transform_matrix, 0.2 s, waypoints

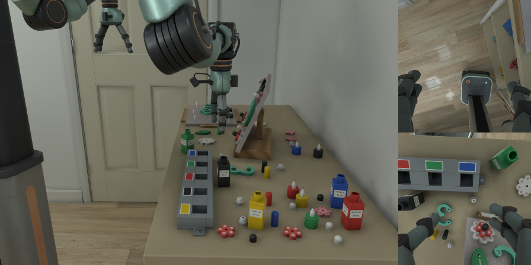R 335 -337 125, 0 0 -100, 89 45 0, 74, tips 0 -46 146, 12 45 147, -12 45 146. L 580 188 286, 0 0 -100, 0 -100 0, 126, tips 0 75 145, 12 -74 147, -12 -74 147. Base. Camera -533 -647 420, 87 37 -33, 39 -92 0
right matrix: -0.451 0.893 0.002 0.335 0.893 0.451 -0.001 -0.337 -0.002 0.002 -1.000 0.125; gripper: 0.074; thumb: 0.000 -0.046 0.146; index: 0.012 0.045 0.147; middle: -0.012 0.045 0.146
left matrix: 1.000 0.000 -0.003 0.580 0.000 -1.000 0.001 0.188 -0.003 -0.001 -1.000 0.286; gripper: 0.126; thumb: 0.000 0.075 0.145; index: 0.012 -0.074 0.147; middle: -0.012 -0.074 0.147
base: 0.000 0.000 0.000

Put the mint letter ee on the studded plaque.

right matrix: -0.505 0.863 0.001 0.333 0.863 0.505 0.000 -0.339 -0.001 0.001 -1.000 0.123; gripper: 0.078; thumb: 0.000 -0.048 0.146; index: 0.012 0.047 0.147; middle: -0.012 0.047 0.146
left matrix: 1.000 0.000 -0.003 0.579 0.000 -1.000 0.001 0.188 -0.003 -0.001 -1.000 0.286
